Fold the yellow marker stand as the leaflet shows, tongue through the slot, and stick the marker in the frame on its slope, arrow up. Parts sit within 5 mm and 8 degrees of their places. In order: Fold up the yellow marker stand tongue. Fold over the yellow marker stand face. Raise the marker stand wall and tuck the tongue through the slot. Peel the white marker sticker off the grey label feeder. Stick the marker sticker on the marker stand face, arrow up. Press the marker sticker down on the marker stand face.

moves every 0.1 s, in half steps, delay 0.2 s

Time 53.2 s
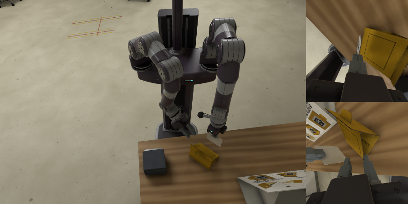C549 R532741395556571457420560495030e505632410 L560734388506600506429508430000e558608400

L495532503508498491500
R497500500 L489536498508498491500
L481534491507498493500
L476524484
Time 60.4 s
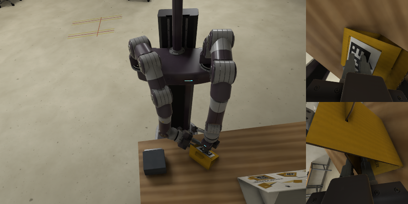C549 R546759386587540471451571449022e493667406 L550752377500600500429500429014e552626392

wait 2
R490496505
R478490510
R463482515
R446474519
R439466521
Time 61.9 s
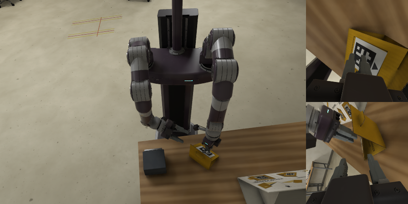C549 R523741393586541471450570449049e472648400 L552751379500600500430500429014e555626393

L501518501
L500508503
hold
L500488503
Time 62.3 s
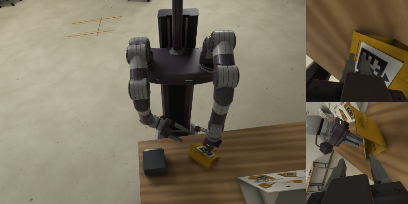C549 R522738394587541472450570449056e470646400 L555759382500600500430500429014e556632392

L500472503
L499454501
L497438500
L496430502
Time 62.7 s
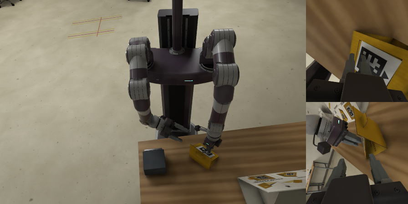C549 R522738394587541472450570449056e470647400 L555756382500600500429500429014e556629393

L496428499
L494428498
L493428496
L493434496500500500540
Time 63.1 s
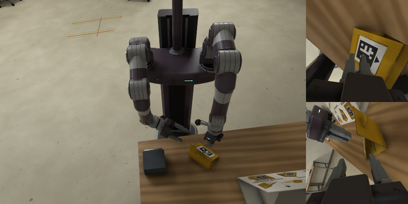C549 R522738394587541472450570449056e470647400 L554742382500600500429500429014e556616397

L496446496500500500540
L496464499503500500528
L497484500
L500496500
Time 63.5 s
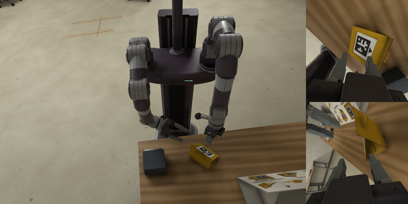C549 R522738394587541472450570449056e470647400 L553728380500600499429500429054e556604402

hold
hold
hold
hold
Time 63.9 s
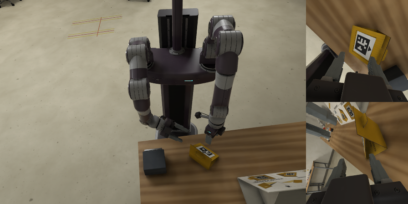C549 R522738394587541472450570449056e470647400 L553726380500600500429501429057e556602403

hold
hold
hold
hold
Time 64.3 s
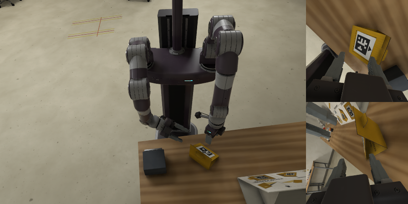C549 R522738394587541472450570449056e470647400 L553726380500600500429501429057e556602403

hold
hold
hold
hold
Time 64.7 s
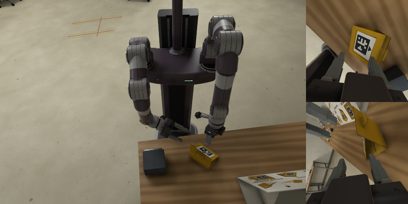C549 R522738394587541472450570449056e470647400 L553726380501600500429501429057e556602403

done
